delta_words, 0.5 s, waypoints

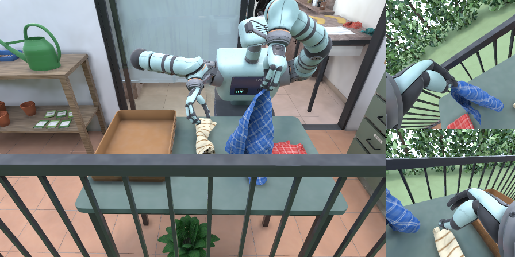R 24 483 719, 48 73 -49, -71 -1 -70, 36, tips 12 15 105, 18 64 105, 3 64 106. L 193 315 626, -22 98 -1, -7 0 100, 0, tips 11 -46 99, 17 -35 101, 3 -44 104. Base. Camera 1468, -1 59 81, 100 2 0

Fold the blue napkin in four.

R right 34 down 10 away 14 tipnear 1 cw 13 tipright 1 open 4t500498500i500502500m500501500 L right 1 up 4 near 2 ccw 5 tipleft 2t506485490i499508494m501508495 B500500500
